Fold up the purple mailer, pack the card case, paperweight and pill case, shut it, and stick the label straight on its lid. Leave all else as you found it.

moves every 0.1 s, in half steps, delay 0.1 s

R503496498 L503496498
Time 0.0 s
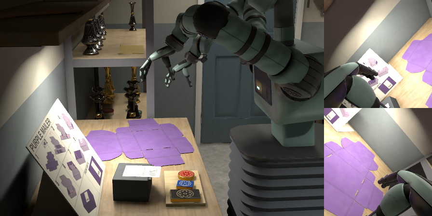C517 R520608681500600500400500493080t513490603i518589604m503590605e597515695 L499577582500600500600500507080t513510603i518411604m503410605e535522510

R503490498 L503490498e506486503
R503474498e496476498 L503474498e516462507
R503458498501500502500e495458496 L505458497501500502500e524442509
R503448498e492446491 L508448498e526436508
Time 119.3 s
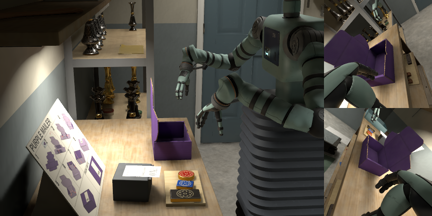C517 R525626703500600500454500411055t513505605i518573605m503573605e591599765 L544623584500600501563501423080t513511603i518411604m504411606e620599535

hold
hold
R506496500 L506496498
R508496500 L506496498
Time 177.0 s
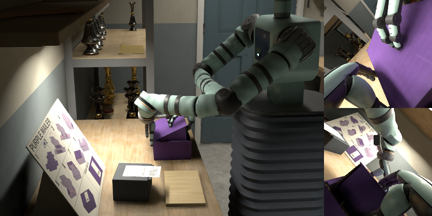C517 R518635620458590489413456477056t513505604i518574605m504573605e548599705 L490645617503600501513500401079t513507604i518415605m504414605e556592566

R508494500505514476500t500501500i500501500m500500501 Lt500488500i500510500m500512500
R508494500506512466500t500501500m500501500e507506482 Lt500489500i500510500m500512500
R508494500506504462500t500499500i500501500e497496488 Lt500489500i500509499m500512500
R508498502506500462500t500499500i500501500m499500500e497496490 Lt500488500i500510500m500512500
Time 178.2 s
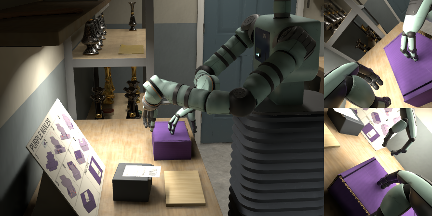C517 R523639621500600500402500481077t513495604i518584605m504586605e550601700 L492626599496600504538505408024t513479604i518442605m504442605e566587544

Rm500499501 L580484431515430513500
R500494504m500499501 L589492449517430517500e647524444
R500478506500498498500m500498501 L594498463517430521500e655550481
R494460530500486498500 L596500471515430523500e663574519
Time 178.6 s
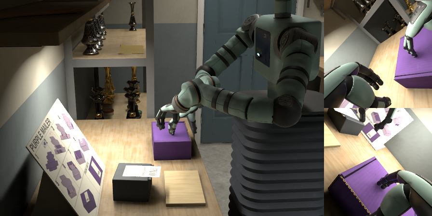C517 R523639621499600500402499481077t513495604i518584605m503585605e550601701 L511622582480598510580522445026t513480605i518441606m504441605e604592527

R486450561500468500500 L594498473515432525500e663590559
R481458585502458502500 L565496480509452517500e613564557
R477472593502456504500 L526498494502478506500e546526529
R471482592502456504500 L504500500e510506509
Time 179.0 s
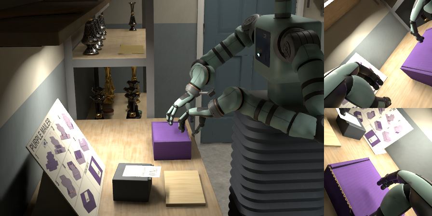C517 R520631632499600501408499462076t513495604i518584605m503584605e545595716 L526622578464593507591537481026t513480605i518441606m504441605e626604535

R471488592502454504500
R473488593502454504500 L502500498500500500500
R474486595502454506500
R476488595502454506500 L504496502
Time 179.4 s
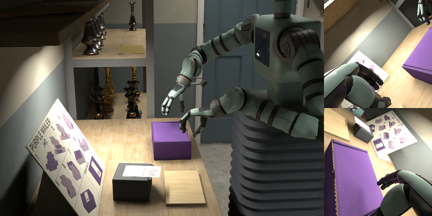C517 R512628654494600501429497430076t513495604i518584605m503584605e548581746 L526622577463593506591538484026t513480605i518441606m504441605e628604536

R475488593502456504500
R480490563500470502500
R491494525
hold
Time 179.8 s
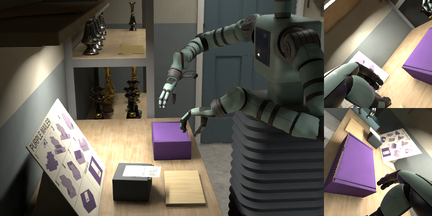C517 R508626670491600499450495414076t513495604i518584605m503584605e551571757 L526622578463593506591538484026t513480605i518441606m504441605e627605536

hold
hold
hold
R502498502
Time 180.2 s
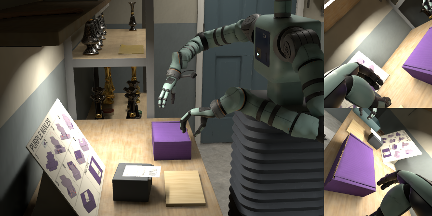C517 R507626670492600499450495414076t513495604i518584605m503584605e551571757 L526622577463593506591538484026t513480605i518441606m504441605e627605536

R500498502
hold
hold
R502498500
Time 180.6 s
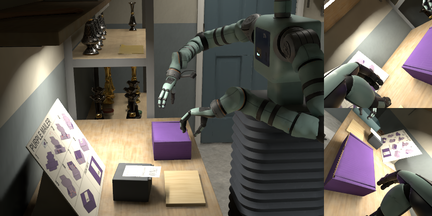C517 R507626670492600499450495414076t513495604i518584605m503584605e551571757 L526622577463593506591538484026t513480605i518441606m504441605e627605536

L496496494502498502500
L481494475503490510500e502502502
L461492448507480522500e506502502
L447488421508474535500e508504504
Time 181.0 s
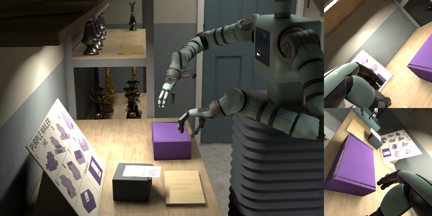C517 R507626670492600499450495414076t513495604i518584605m503584605e551571757 L521621571455589506589545492026t513480605i518441606m504441605e628605536

L446484403508474543500e512504507
L456486395505480546500e516506509
L474492400499490544500e515506511
L491504415496500534500e515508511
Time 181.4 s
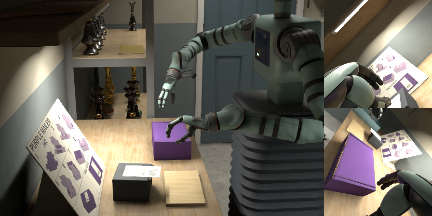C517 R507626670492600499450495414076t513495604i518584605m503584605e551571757 L511618549429570501570571505026t513480605i518441606m504441605e631605537

L506516436495508524500e513508511
L513522457495510514500
L513518475496510506500
L509510488
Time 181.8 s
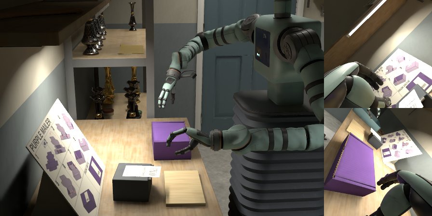C517 R507626670492600499450495414076t513495604i518584605m503584605e551571757 L512623539421562504562579498026t513480605i518441606m504441605e633606538

hold
hold
hold
Rt500506500i500494500m500495500 L490532499500500508500
Rt500512500i500488500m500490500 L478568499501500516500
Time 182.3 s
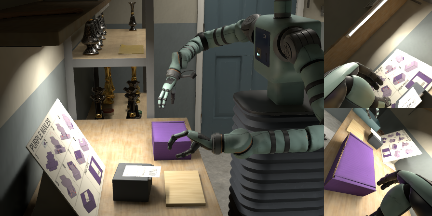C517 R507626670492600499450495414076t513495604i518584605m503584605e551571757 L512624538421561504561579497026t513480605i518441606m504441605e632609542

Rt500513500i500487500m500488500 L470580502501500518500
Rt500512500i500487500m500488500 L466574504501500516500
Rt500513500i500488500m500488500 L468544504
Rt500506500i500495500m500490500 L472512504500500502500
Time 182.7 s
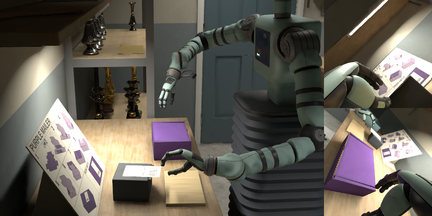C517 R507626670492600499450495414048t513509604i518569605m503570605e551571757 L504641538414550505550586498026t513480605i518441606m504441605e619619556

Rt500504500i500495500m500495500 L474500502
Rt500503500m500496500 L476496503
Rt500509499i500493499m500497499 L486494501
Rt500501500i500499500m500499500 L496496500
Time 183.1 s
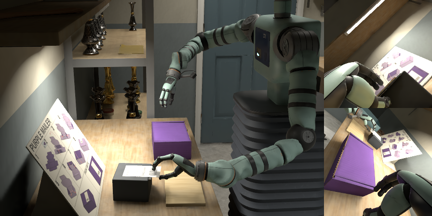C517 R507626670492600499450495414034t513515605i518562605m503563605e551571757 L499641539414550505550587497026t513480605i518441606m504441605e614619556

Rt500506499i500495499m500497499
Rt500498500i500502500m500501500
Lt500497500i500504500m500503500
Ri500503501 Lt500495500i500506500m500505500
Lt500495500i500506500
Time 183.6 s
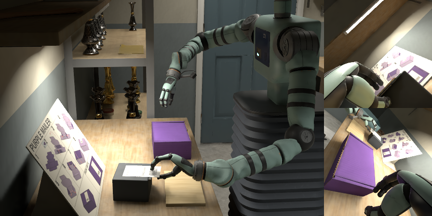C517 R507626670492600499450495414031t513518604i518561605m503562605e551571757 L498641539414550505550586497021t513478605i518444606m504443605e614619556

Lt500495500i500506500m500505500
Lt500495500i500506500m500505500
Lt500495500i500506500m500505500
Lt500495500i500506500m500505500
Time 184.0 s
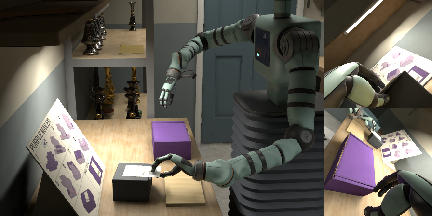C517 R507626670492600499450495414032t513517604i518562605m503562605e551571757 L498641539414550505550586497009t513472605i518451606m504449605e614619556

Lt500495500i500507500m500505500
Lt500495500i500502500m499505500
Lt500495500i500501499m499506500
Lt500493497i499509497m500503498
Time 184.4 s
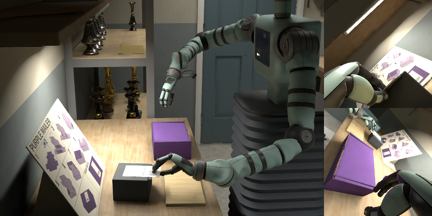C517 R507626670492600499450495414032t513517604i518562605m503562605e551571757 L498641539414550505550587497002t513468605i518453606m503453606e614619556

Lt502478490i498519492m501508495
Lt505466479i497527486m501513491
Lt506465477i497529483m501515491
Lt505468479
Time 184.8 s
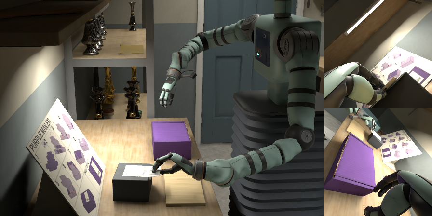C517 R507626670492600499450495414032t513517604i518562605m503562605e551571757 L498640539413550505549587497000t513464603i518456606m501454605e613619556

hold
hold
hold
hold
hold
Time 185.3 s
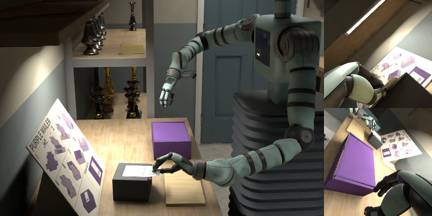C517 R507626670492600499450495414032t513517604i518562605m503562605e551571757 L498640539413549505549587497000t513463603i518456606m503454605e613619556

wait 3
Le501494490
Le504486472
Le504480462
Le502478462
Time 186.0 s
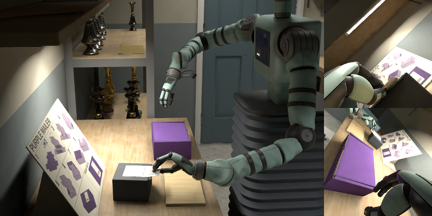C517 R507626670492600499450495414032t513517604i518562605m503562605e551571757 L498640539413549505549587497000t513463603i518456606m503454605e614617551

L502506500500500498500e500476462
Le496474462
Le494472462
Le492470461
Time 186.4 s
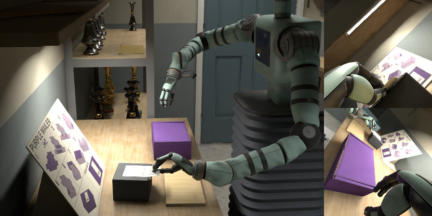C517 R507626670491600499450495414032t513517604i518562605m503562605e551571757 L498640539413549505549587497000t513463603i518456606m503454605e614611543

Li497529483e488468461
Le484464461
L502504502e480462463
Le476458465
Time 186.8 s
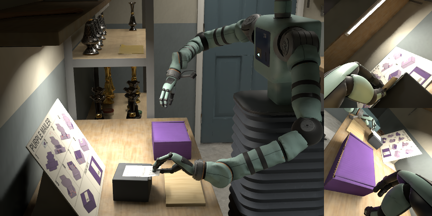C517 R507626670491600499450495414032t513517604i518562605m503562605e551571757 L498640539413549505549587498000t513463603i518456606m503454605e611604535

Le468456464
Le464454468
Le460452472
Le455452477
